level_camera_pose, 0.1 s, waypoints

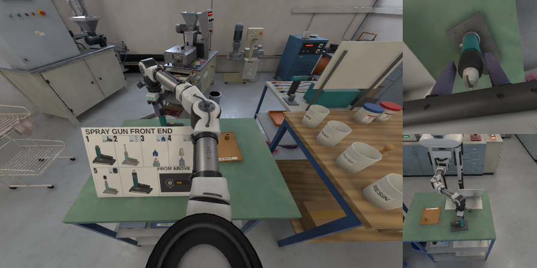R -225 429 610, 0 100 -1, 15 1 99, 50. Base. Camera 594, 0 71 71, 100 0 0
R444607402500600499515501599050 B500500500

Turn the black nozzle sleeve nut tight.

R444607402500600498451502587050
